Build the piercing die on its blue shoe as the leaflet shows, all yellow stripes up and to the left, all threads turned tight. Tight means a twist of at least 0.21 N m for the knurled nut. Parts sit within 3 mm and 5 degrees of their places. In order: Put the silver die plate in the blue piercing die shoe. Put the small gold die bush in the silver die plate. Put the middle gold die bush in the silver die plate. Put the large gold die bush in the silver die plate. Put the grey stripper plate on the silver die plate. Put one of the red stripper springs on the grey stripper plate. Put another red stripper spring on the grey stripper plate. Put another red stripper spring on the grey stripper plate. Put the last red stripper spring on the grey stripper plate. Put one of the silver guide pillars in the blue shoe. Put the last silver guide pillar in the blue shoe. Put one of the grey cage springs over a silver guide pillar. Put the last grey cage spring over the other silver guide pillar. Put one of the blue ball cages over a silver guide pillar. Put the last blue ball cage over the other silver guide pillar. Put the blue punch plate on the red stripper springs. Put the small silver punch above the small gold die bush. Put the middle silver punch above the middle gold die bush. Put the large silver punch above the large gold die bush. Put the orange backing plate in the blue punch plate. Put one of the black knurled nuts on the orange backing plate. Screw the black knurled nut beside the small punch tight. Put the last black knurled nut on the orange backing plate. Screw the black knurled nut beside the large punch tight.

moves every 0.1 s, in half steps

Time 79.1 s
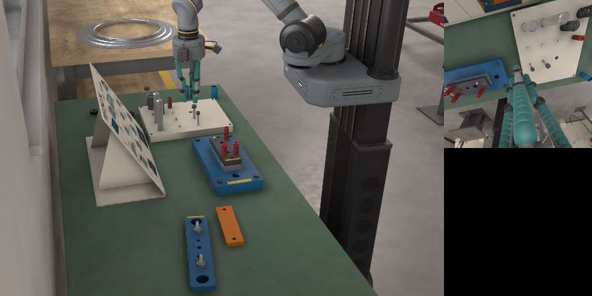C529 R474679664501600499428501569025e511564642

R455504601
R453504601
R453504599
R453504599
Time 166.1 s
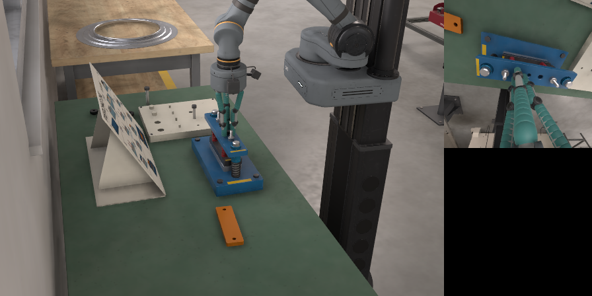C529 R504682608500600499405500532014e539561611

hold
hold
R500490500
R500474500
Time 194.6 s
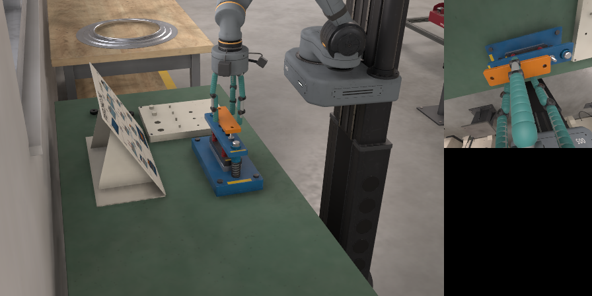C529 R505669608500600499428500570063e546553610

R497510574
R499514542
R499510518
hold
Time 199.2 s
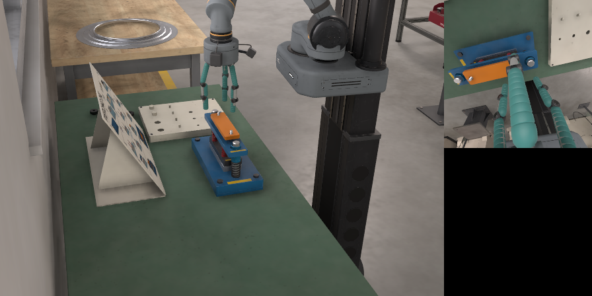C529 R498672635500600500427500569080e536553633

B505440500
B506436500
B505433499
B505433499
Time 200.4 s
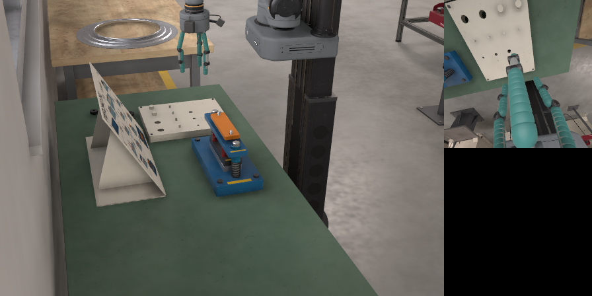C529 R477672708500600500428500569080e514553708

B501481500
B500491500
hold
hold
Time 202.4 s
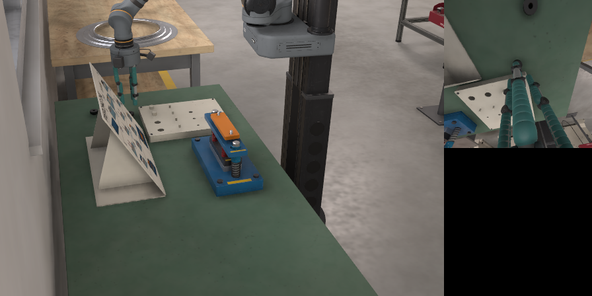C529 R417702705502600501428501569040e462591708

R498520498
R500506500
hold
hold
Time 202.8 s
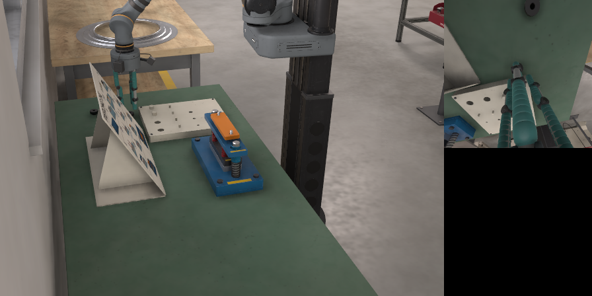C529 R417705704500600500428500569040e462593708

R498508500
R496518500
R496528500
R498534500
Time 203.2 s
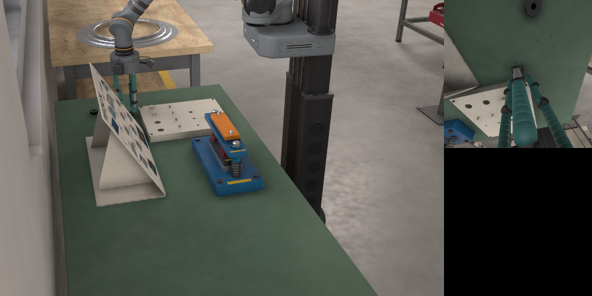C529 R416708704500600500428500569040e461596708

R500532500
R500522500500500500486
R498512502
R498506502
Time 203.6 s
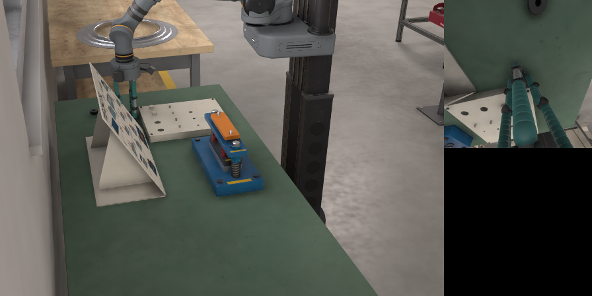C529 R416713704501600500428500569035e459600708

hold
hold
R502500500500500500494
hold
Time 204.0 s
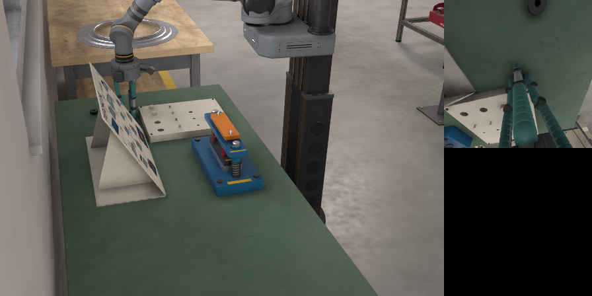C529 R416714705501600500428500569029e459600708

hold
R500488500
R502472498500498500500
R509446489500492500500
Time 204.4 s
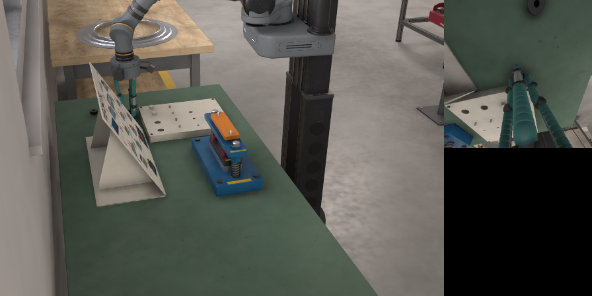C529 R417711704500600500427500569029e460597708

R520428475500486500500
R539430456500482500500
R556442439500478500500e555450461
R563458428500476498500e557460456
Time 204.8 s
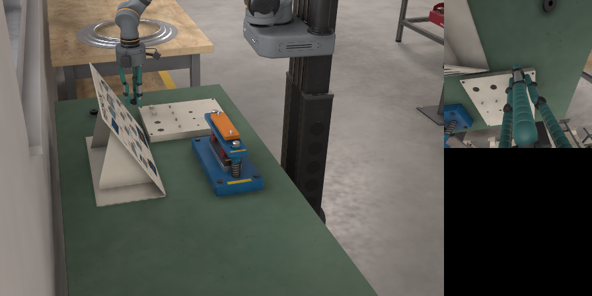C529 R424697696499600499419500559029e469585703

R567468424502476498500e553472449
R567474422502474498500
R569476424500472498500
R569476424498472498500
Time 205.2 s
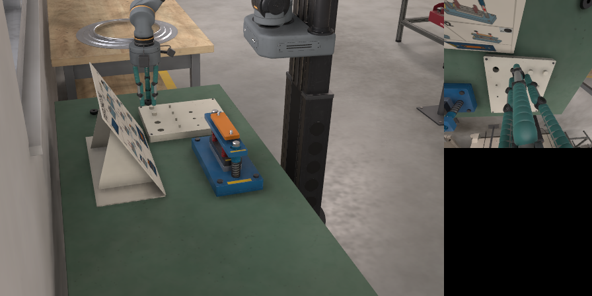C529 R439690679500600500409500541029e482578692

R567474422500472498500
R567474422500470500500
R567474424500470500500
R569474424500470498500
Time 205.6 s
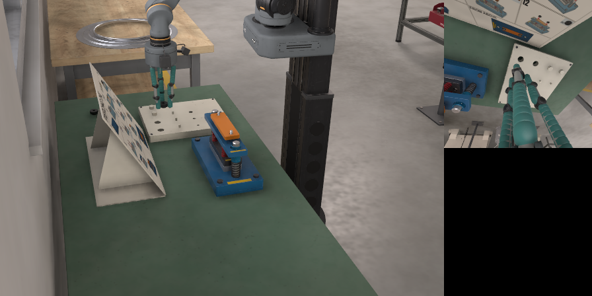C529 R452685664500600500403500523029e494573683

R569474424500470498500
R567476424500470500500
R567476424498470500500
R567474422498470498500e550498467
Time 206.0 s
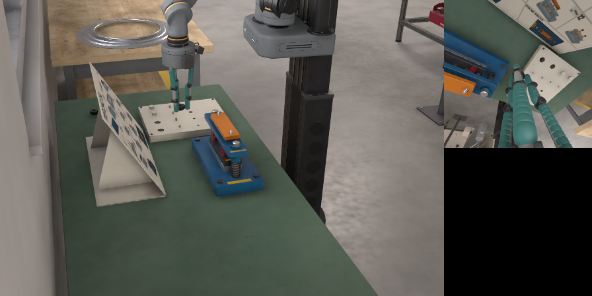C529 R469679645500600500400500497029e505569674

R567474424500470498500
R567474424500470500500
R567474422498472500500
R567474424498474500500
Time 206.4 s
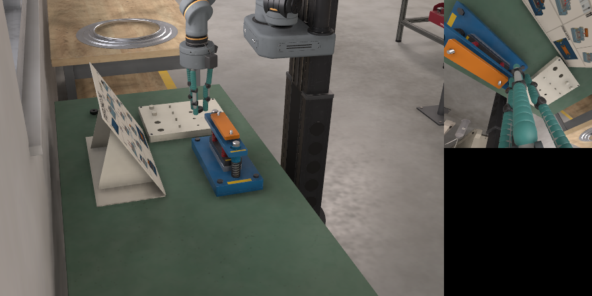C529 R483673628500600500403500475029e515569667

R567476424500474500500
R567476422500476500500
R567478424498478498500
R565488428498480498500
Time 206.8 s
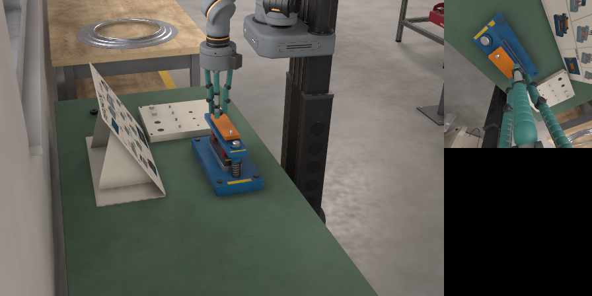C529 R498668611500600500410500457029e523572659

R556500433498482500500
R537516454498486500500
R517524479498492500500
R504516494
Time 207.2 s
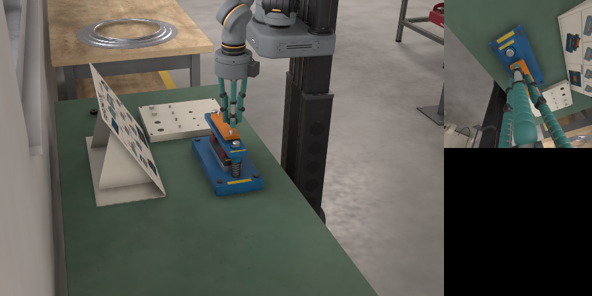C529 R507670600500600500415500448029e527578653

R500504500
R500500500
hold
hold
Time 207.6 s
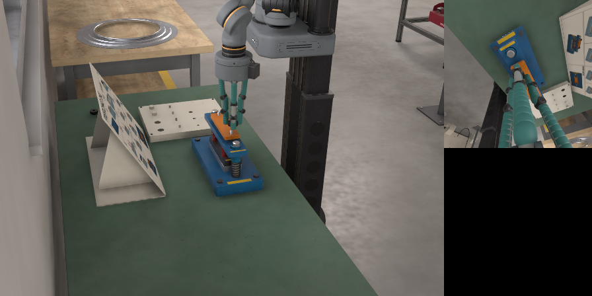C529 R507671600500600500415500448029e527578652

R496502498
R494506498
R496508498
R498510498
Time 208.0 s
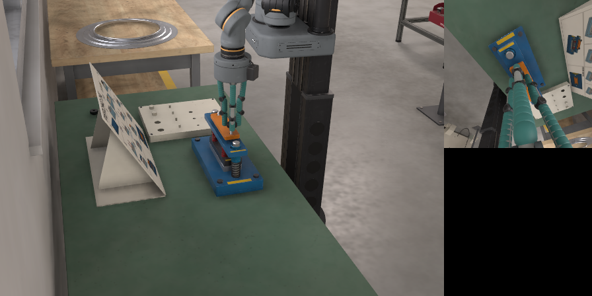C529 R506672600500600500415500448029e526579652

R500510500
R500508500
R500508500
R500508500
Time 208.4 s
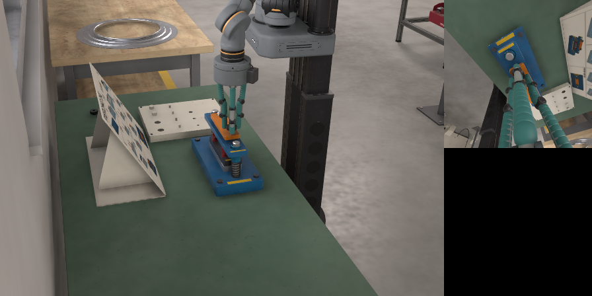C529 R506674600500600500415500448029e526580651

R500506500
hold
hold
R502500500500546500500e510508501
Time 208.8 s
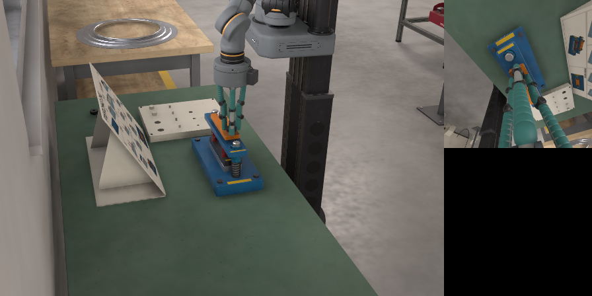C529 R506675600500600500415500448029e526580651

R502500500500590500500
R502500500500606500500
R500500500500608498500
R500500500500608500500
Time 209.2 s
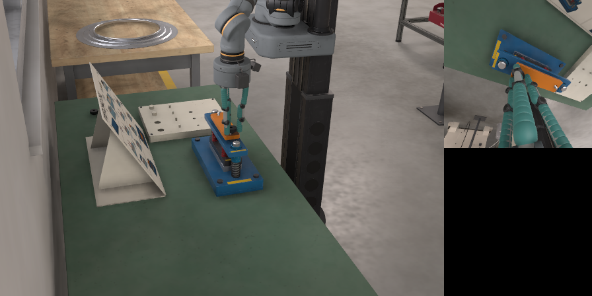C529 R506675600500600500402500520029e528583651

R502500500500608500500e510516499
R502500500500608500500
R502500500500606500500
R500500500502606500500
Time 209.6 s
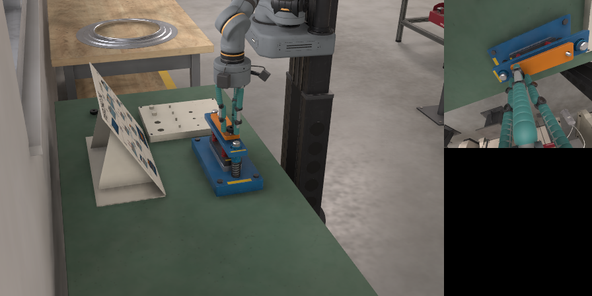C529 R506675600500600499448501585029e530585652

R500500500502608500500
R500500500500608500500e508518503
R502500500500608500500
R502500500500608500500
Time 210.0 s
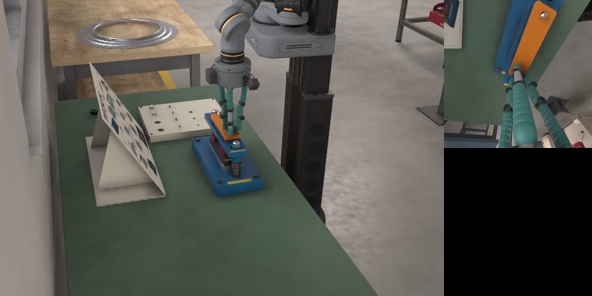C529 R506675600500600500527500596029e531589652

R500500500500608500500
R500500500500606500500
R500500500500608500500
R500500500502608500500
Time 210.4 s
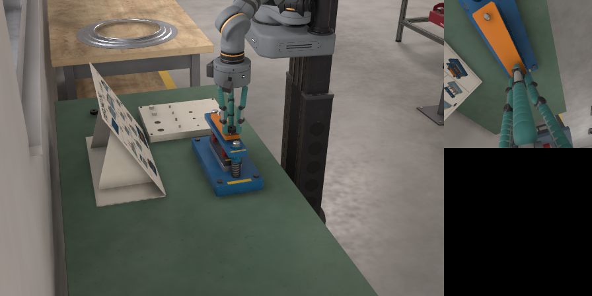C529 R506675600500600499589500546029e532591652

R500500500500608498500e496498500
R500500500500608500500
R500500500502600500510
R502500500502562500508
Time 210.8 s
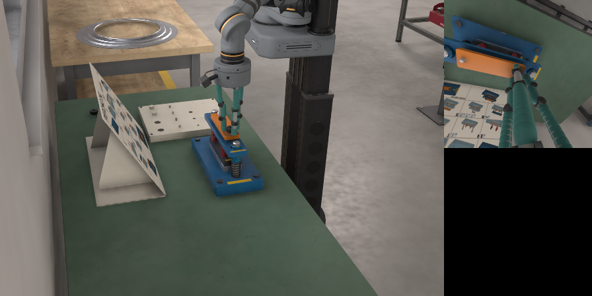C529 R506675600500600500595500469029e532592652

hold
R500500500500502500500
R498500500500492500500
R500500500500456500500
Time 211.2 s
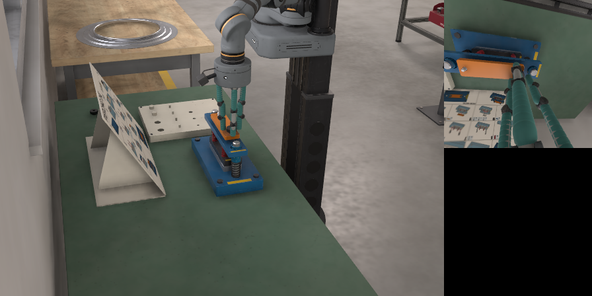C529 R506675600500600500592500462037e532593652

R500500500500416500500
R500500500498398498500
R500500500498396498500
R498500500500396500500
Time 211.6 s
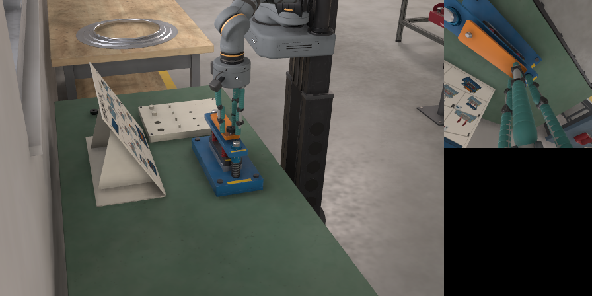C529 R506675600500600500595500531037e531589652

R500500500500394500500
R500500500498394500500e498490502
R500500500498396500500
R502500502500396500500
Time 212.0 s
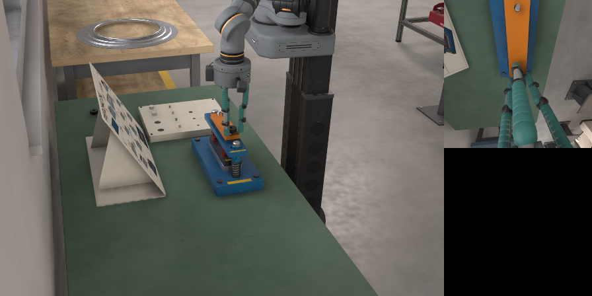C529 R506675600500600500544500590037e530586652

R500500500500396500500
R498500500500396500500
R500500500500396500500
R500498500500396498500
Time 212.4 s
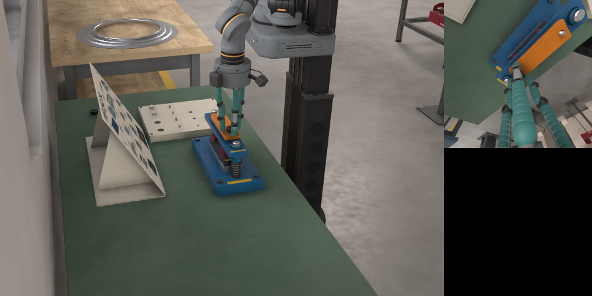C529 R506675600500600500467500594037e528583651

R500498500500396498500e492494499
R498500500500396500500
R502500500498394500500
R500500500498394498500
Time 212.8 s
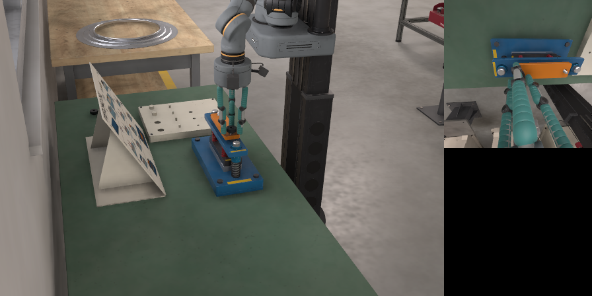C529 R506675600500600500409500541037e527581651

R498500502500396498500
R498502502500396500500
R500500500500396500500
R502498500500396500500e498498500
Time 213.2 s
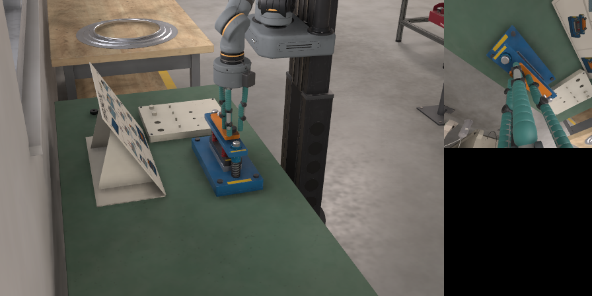C529 R506675600500600500407500464037e524579651

R500500500500396500500
R502500500500396500500
R498500500500396500500
R498500500500396500500
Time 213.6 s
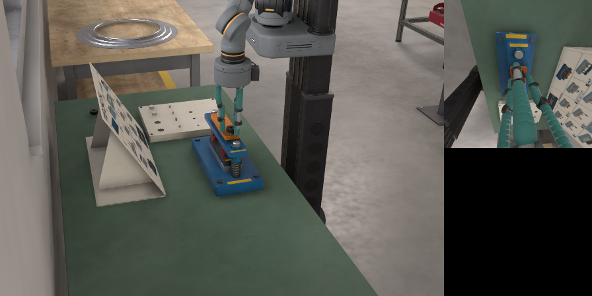C529 R506675600500600500460500408037e523578651

R500500500500396500500
R502500500500394498500
R500500500500402498500
R498500500500440500500
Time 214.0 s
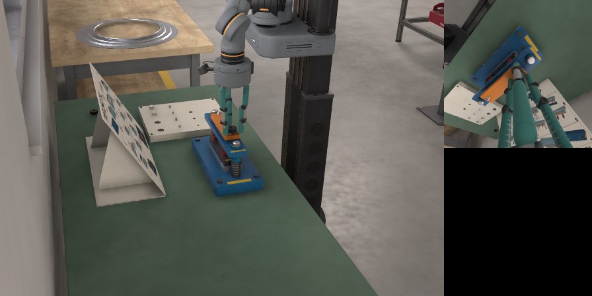C529 R506675600500600500537500407037e521578652

R500500500498480500500
hold
hold
R498500500500500500489
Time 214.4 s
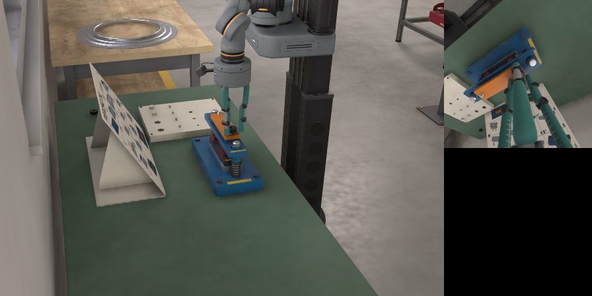C529 R506675600500600499545499411037e521578652

hold
hold
R502500500
hold
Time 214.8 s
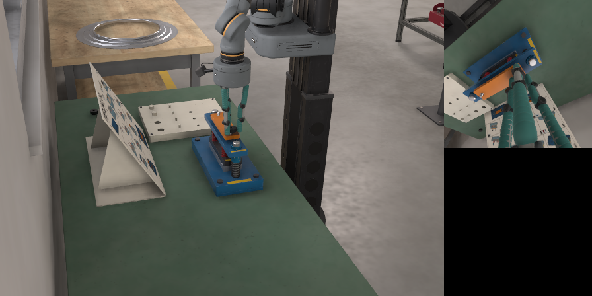C529 R506675600500600499545499411029e521578652

R500500500500500500494
R500500500500508500500
R500500500502544500500
R500500500502582500500e512504497
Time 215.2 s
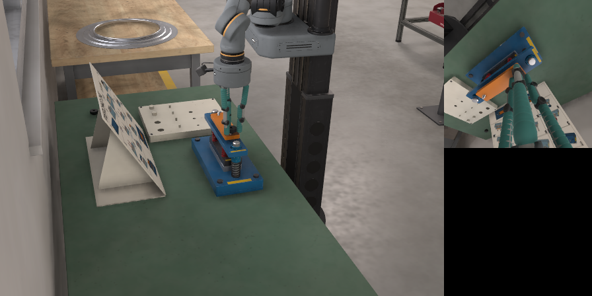C529 R506675600500600500532500405029e521578652

R500500500500600500500
R502500500500602500500
R500500500500602500500
R500500500500602500500
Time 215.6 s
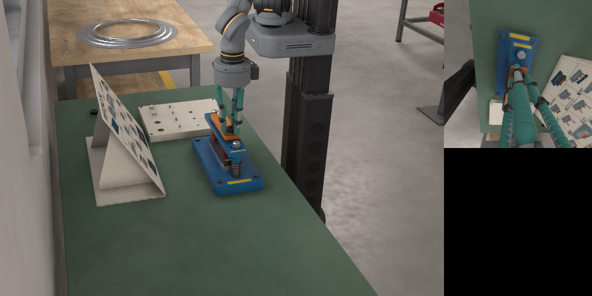C529 R506675600500600500457500410029e523578651

R500500500502604500500
R500500500502604500500
R500500500500602500500e514508501
R500500500500602500500
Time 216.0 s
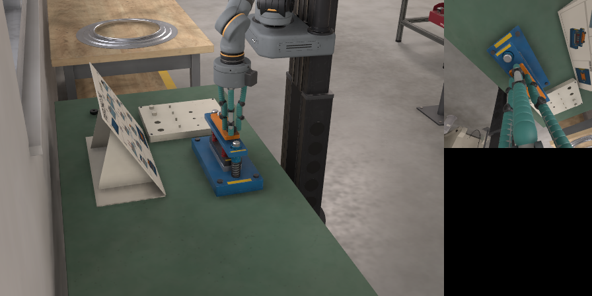C529 R506675600500600500406500466029e525580651

R502500500500602500500
R500500500500602500500
R500500500500602500500
R500500500500602500500
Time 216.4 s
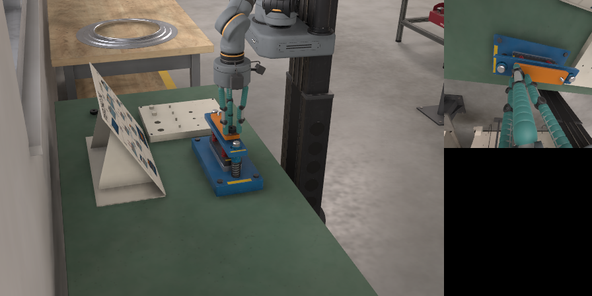C529 R506675600500600500409500542029e527581651

R500500500500602500500
R500500500500604500500e512514501
R500500500502604500500
R502500500502602500500
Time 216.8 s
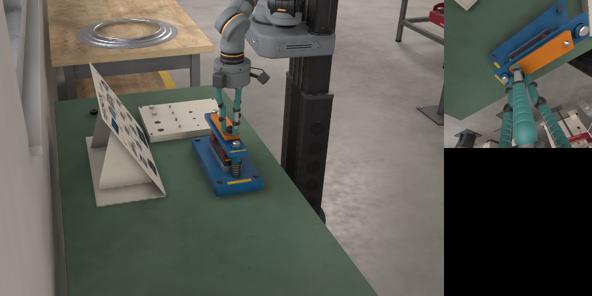C529 R506675600500600500466500594029e528584651

R500500500500602500500
R500500500500602500500
R500500500500602500500
R500500500500602500500e510518503
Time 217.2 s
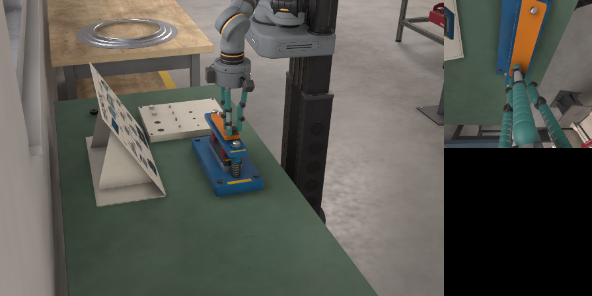C529 R506675600500600500542500591029e530586651

R502500500500602500500
R502500500500602500500
R500500500502602500500
R500500500502602500500
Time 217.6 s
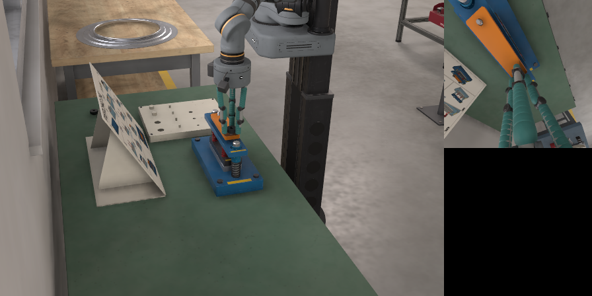C529 R506676600500600500590500544029e531589652

R500500500500604500500
R502500500500596500510
R502500500500558500508
R500500500500520500500
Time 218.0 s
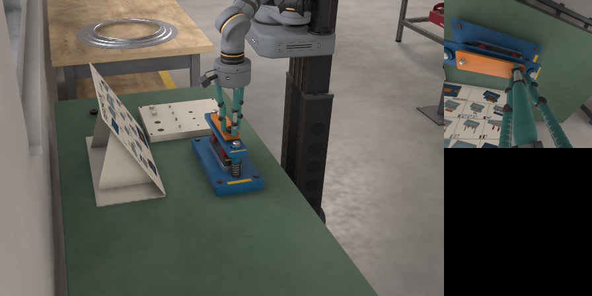C529 R506675600500600499596500472034e532591652

hold
R500502500500492500500
R500502500500456500500e498504496
R500500500500416500500
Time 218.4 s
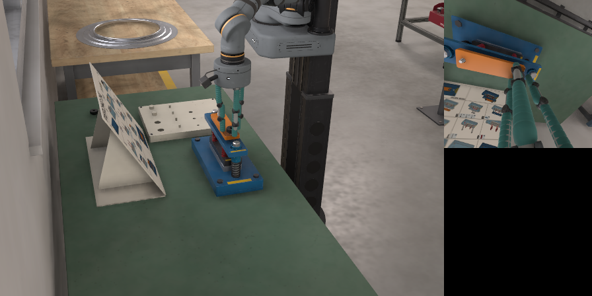C529 R506676600500600500599500484037e532591652

R500500500500398500500
R500500500500394500500
R500500500500394500500
R500498500498396500500
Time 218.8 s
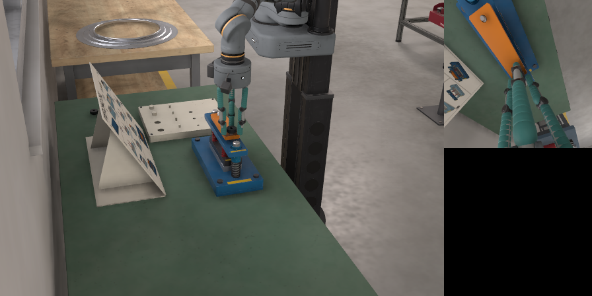C529 R506676600500600500580500559037e531588651

R500498500500396498500
R500500502500396500500
R498502500500396500500e496492500
R500500500498396498500
